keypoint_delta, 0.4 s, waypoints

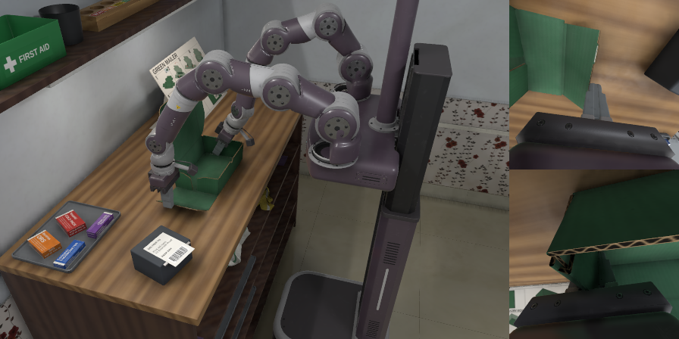R -142 883 1392, -43 87 22, -34 7 -94, 19. L -269 847 1030, -1 100 -2, -31 -2 -95, 0. Base. Camera 908, 0 57 82, 100 1 0

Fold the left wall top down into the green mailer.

R500507499496498499499498508 L512482538503500502503499502 B500500500
